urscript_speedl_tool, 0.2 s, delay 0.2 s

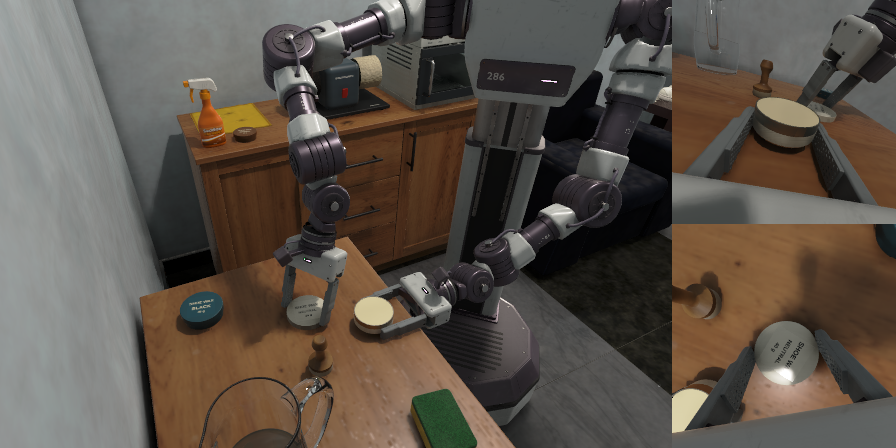R -67 626 582, -19 93 -31, -85 0 53, 79. L 65 628 564, -91 0 -42, -42 0 91, 72. Camera 642, -1 58 81, 100 1 0

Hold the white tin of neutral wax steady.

speedl(in_tool([0.002, 0.001, -0.001, 0.01, 0.00, 0.01]), a=5) # right
rq_move(29) # right
speedl(in_tool([0.000, 0.000, 0.000, 0.00, 0.00, 0.00]), a=5) # left
rq_move(102) # left
